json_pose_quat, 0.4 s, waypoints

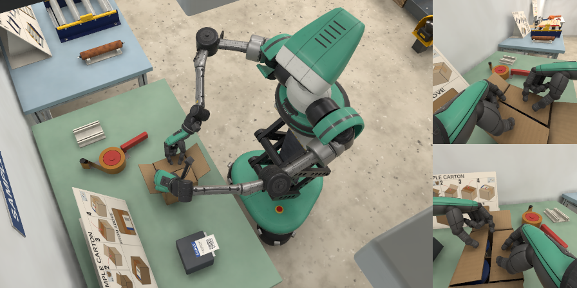R 600 -47 134, 24 57 -79, 92 -39 0, 7, tips 17 30 125, 15 61 126, 6 44 74, -10 40 66, -21 39 60. L 648 5 146, -35 -37 -86, -72 69 -1, 26, tips 15 -19 124, 15 -77 125, 6 -44 74, -10 -40 66, -21 -39 60. Base. Camera 871 692 1577, -27 -44 -86, -89 46 5
{"right": {"position": [0.600, -0.047, 0.134], "rotation": [0.180, -0.788, -0.521, -0.273], "gripper": 0.007, "thumb": [0.017, 0.030, 0.125], "index": [0.015, 0.061, 0.126], "middle": [0.006, 0.044, 0.074], "ring": [-0.010, 0.040, 0.066], "little": [-0.021, 0.039, 0.060]}, "left": {"position": [0.648, 0.005, 0.146], "rotation": [0.240, 0.377, -0.888, 0.107], "gripper": 0.026, "thumb": [0.015, -0.019, 0.124], "index": [0.015, -0.077, 0.125], "middle": [0.006, -0.044, 0.074], "ring": [-0.010, -0.040, 0.066], "little": [-0.021, -0.039, 0.060]}, "base": [0.000, 0.000, 0.000]}

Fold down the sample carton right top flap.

{"right": {"position": [0.593, -0.047, 0.142], "rotation": [0.176, -0.797, -0.512, -0.269], "gripper": 0.005, "thumb": [0.016, 0.032, 0.125], "middle": [0.006, 0.043, 0.075], "ring": [-0.010, 0.040, 0.065], "little": [-0.021, 0.039, 0.059]}, "left": {"position": [0.648, -0.015, 0.132], "rotation": [0.235, 0.377, -0.889, 0.108], "gripper": 0.023, "thumb": [0.015, -0.020, 0.124], "index": [0.015, -0.074, 0.125], "middle": [0.006, -0.044, 0.073], "ring": [-0.010, -0.041, 0.065], "little": [-0.021, -0.040, 0.058]}}
